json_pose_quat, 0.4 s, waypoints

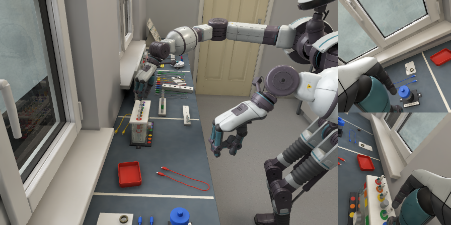R 885 72 201, 11 3 -99, 50 86 9, 10, tips 21 37 153, 24 79 155, 8 54 93. L 525 625 308, 0 1 -100, -93 -38 0, 15, tips 22 -34 153, 23 -83 155, 9 -54 93. Base. Camera 643 1279 777, 8 -88 -48, -99 -11 4
{"right": {"position": [0.885, 0.072, 0.201], "rotation": [0.049, 0.259, 0.964, 0.031], "gripper": 0.010, "thumb": [0.021, 0.037, 0.153], "index": [0.024, 0.079, 0.155], "middle": [0.008, 0.054, 0.093]}, "left": {"position": [0.525, 0.625, 0.308], "rotation": [0.003, -0.830, 0.558, 0.001], "gripper": 0.015, "thumb": [0.022, -0.034, 0.153], "index": [0.023, -0.083, 0.155], "middle": [0.009, -0.054, 0.093]}, "base": [0.000, 0.000, 0.000]}

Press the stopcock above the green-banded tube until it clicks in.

{"right": {"position": [0.882, 0.067, 0.201], "rotation": [0.014, 0.260, 0.964, 0.045], "gripper": 0.009, "thumb": [0.021, 0.036, 0.153], "middle": [0.008, 0.054, 0.092]}, "left": {"position": [0.525, 0.626, 0.307], "thumb": [0.021, -0.033, 0.153]}}
